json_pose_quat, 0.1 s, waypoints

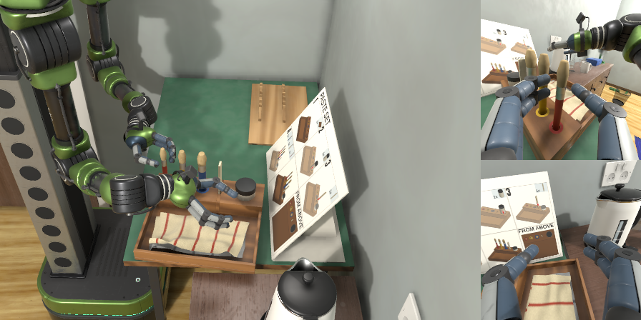R 494 -418 186, 93 -16 -32, -17 -99 0, 69, tips 0 -44 145, 12 42 147, -12 43 146. L 311 -217 149, 64 -77 1, -77 -64 2, 31, tips 0 25 145, 12 -24 147, -12 -23 146. Base. Camera 499 -1165 1017, 2 74 -67, 100 1 3
{"right": {"position": [0.494, -0.418, 0.186], "rotation": [0.051, 0.808, -0.069, 0.583], "gripper": 0.069, "thumb": [0.000, -0.044, 0.145], "index": [0.012, 0.042, 0.147], "middle": [-0.012, 0.043, 0.146]}, "left": {"position": [0.311, -0.217, 0.149], "rotation": [0.307, 0.641, -0.293, 0.640], "gripper": 0.031, "thumb": [0.000, 0.025, 0.145], "index": [0.012, -0.024, 0.147], "middle": [-0.012, -0.023, 0.146]}, "base": [0.000, 0.000, 0.000]}

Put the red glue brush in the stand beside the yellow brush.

{"right": {"position": [0.494, -0.417, 0.186], "gripper": 0.070, "thumb": [0.000, -0.045, 0.145], "index": [0.012, 0.043, 0.147]}, "left": {"position": [0.301, -0.205, 0.151], "gripper": 0.033, "thumb": [0.000, 0.027, 0.145], "index": [0.012, -0.026, 0.147], "middle": [-0.012, -0.026, 0.146]}}
